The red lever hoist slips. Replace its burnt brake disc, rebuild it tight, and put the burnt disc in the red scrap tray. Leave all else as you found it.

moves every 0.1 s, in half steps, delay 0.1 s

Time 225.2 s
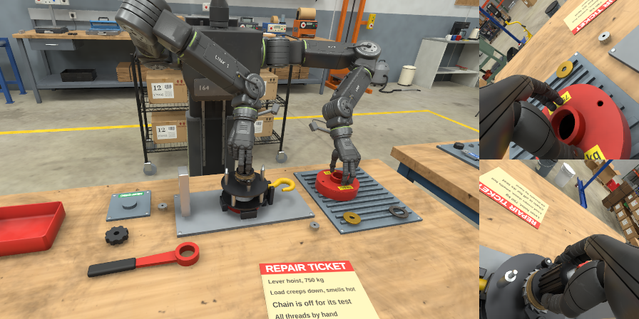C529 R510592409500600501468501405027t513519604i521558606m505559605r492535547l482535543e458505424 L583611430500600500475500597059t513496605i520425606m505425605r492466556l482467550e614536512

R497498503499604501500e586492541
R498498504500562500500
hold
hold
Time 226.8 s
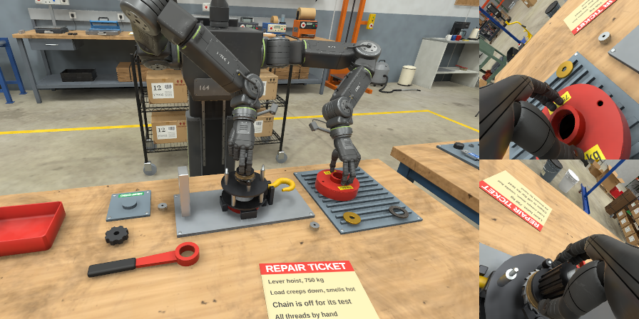C529 R510592409499600501512501401044t513511605i520567606m505567605r492534550l482534545e443505421 L583611431500600500475500597059t513496605i520425606m505425605r492466556l482467550e614536512

R496498501499364499500m501500500r500500502l500500502e389520491
R497498503499368499500r500500502l500500501e404522495
R497498503501374499500l500500501e425522498
R497500503501388499500r500500502e459504502
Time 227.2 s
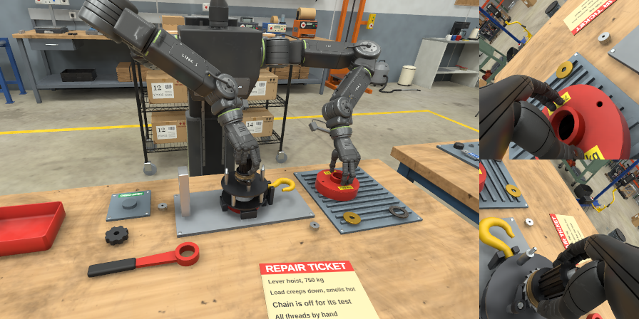C529 R510592409498600500577502437044t513511605i520568606m506567605r492534553l482533548e427508420 L583611430500600500475500597059t513496605i520425606m505425605r492466556l482467550e614536512

R500498500500404497500r500500503l501500501e479506500
R504498499499418496500e471546489
R506498500499418496500r499500503e454606477
R501498501500402497500r499500503l500500501e459648473
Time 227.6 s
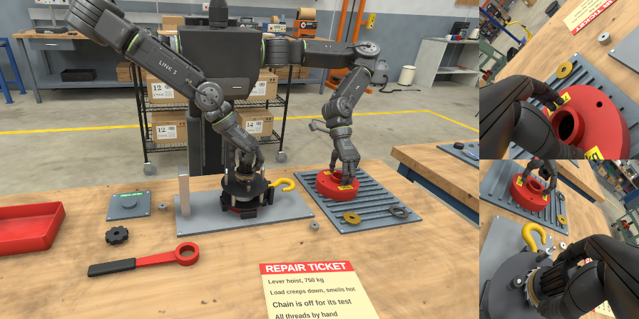C529 R510592409499600500599501486044t513511605i520568606m506567605r492534555l482533549e421514418 L583611430500600500475500597059t513496605i520425606m505425605r492466556l482467550e614536512

R494500503501382499500
R493500501501370499500
R496498504503376497500
R500498506503414497500
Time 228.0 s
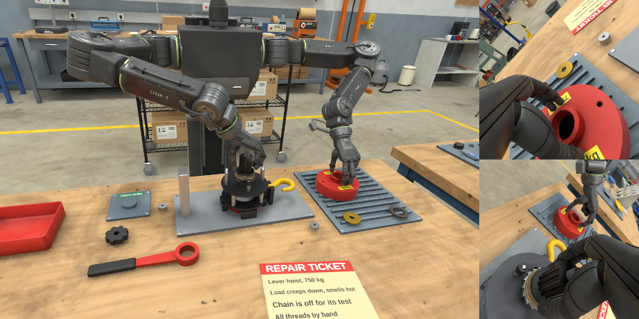C529 R509592408499600499587501549044t513511605i520568606m506567605r491534557l482533550e423535415 L583611430500600500475500597059t513496605i520425606m505425605r492466556l482467550e614536512

Rr501500499
hold
Rr501500498
hold
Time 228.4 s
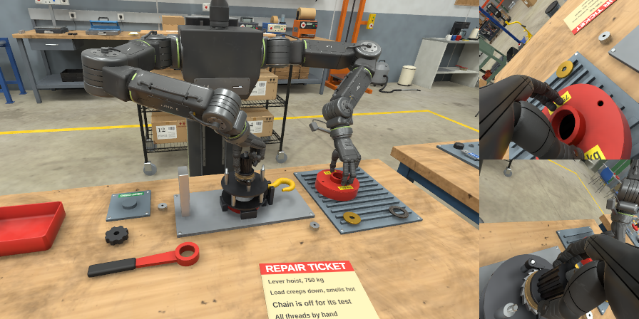C529 R510592409500600501570499571044t513511605i520568606m506567605r492534556l482533550e426537414 L583611430500600500475500597059t513496605i520425606m505425605r492466556l482467550e614536512

Rt500501500i500498500m500499500l500499500
Rt500505500i500495500m500495500
R496500501499504501500i500495500m500495500e501492499
R496500501499506501500t500505500i500494500m500495500
R496500501499508501500t500504500i500493500m500495500
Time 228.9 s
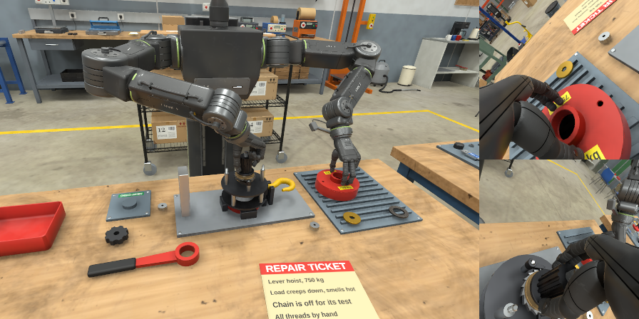C529 R510592409500600500571500570034t513515605i520562606m506562605r492534555l482532550e426536414 L583611430500600500475500597059t513496605i520425606m505425605r492466556l482467550e614536512

R496500501500508500500t500504500i500493500m500495500
R496500501500508500500t500499500i500493500m500495500
R496500501499516499500t500501499i500496499m500499499
R496500501499530499500t501510498i499493498m499496498l500501499
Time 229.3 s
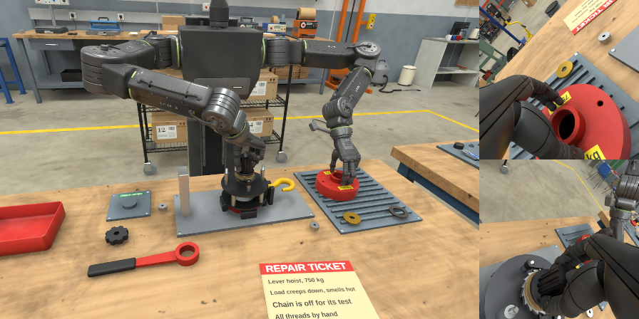C529 R510592409500600500574500567030t513516605i520558606m506559606r492534555l482532550e425536414 L583611430500600500475500597059t513496605i520425606m505425605r492466556l482467550e614536512

R494500500500560500500t502519496i499490497m499493497r499500498l501500498
R494500500500592500500t502523494i498488496m499490497e456450511
R496500501499610501500t502521494r500500498l501500498
R496500501499612499500i498487496r500500498l501500498
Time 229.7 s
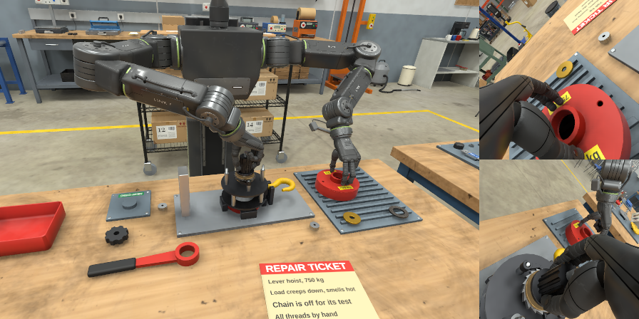C529 R510593409499600500596501529027t512519604i520558606m505559605r492534553l482533548e419529416 L583611431500600500475500597059t513496605i520425606m505425605r492466556l482467550e614536512

R494500503499606499500t502519495r500500498e501408516
R496500504500602497500r500500498l500500498e497456508
R496500504501602499500r500500498l500500498e499504499
R496500501500610497500
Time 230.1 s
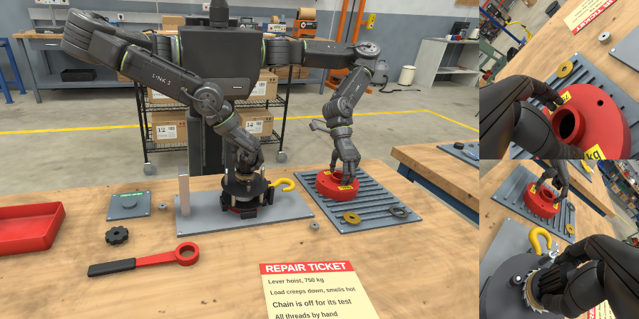C529 R510593409498600500597502478027t511519604i521558606m505559605r492533551l482533546e418520418 L583611430500600500475500597059t513496605i520425606m505425605r492466556l482467550e614536512

R496500501497620497500t504519495r500500498l500500498
R496498501496630498500e563518486
R497498503496634498500e601482492
R498500504499634499500e633438506
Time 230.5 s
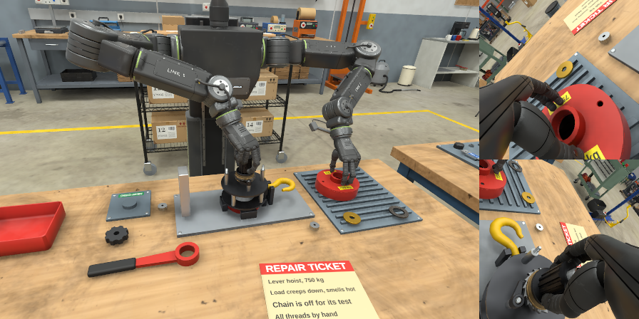C529 R510593409499600501562501422027t513520604i521559606m505559605r492533549l482533544e426523416 L583611430500600500475500597059t513496605i520425606m505425605r492466556l482467550e614536512

R498500504497634500500i497486496m500489496r500501499l500501499e652408524
R497500503499634501500e663400546
R496498501497636503500e660414560
R496498501497636503500e639448557
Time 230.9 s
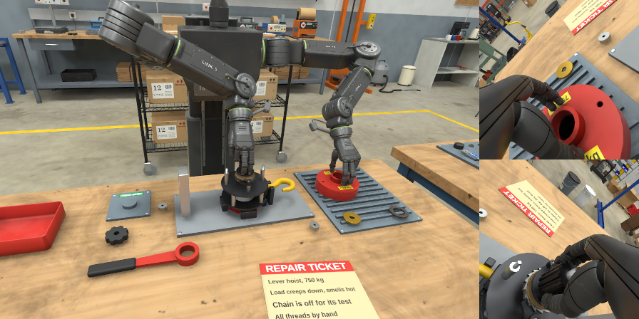C529 R510593409500600502482502402027t513519604i520559606m505559605r492534548l482534543e450508421 L583611430500600500475500597059t513496605i520425606m505425605r492466556l482467550e614536512

R497498503497636503500m500490497r499501499l500501500e623472555
R497498503499612501500e596486546
R497498503497570500500
hold
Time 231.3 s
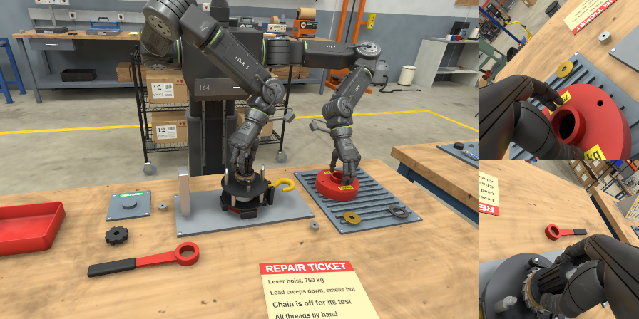C529 R510593409500600501428500431027t513519604i520558605m505558605r491535547l482535543e467504429 L583611430500600500475500597059t513496605i520425606m505425605r492466556l482467550e614536512

R497498503
R497498503500502500500t501513497i498489497m501494498r500501500
Rt501515496i498488497m501493498
Rt501518495i498487496m500492497
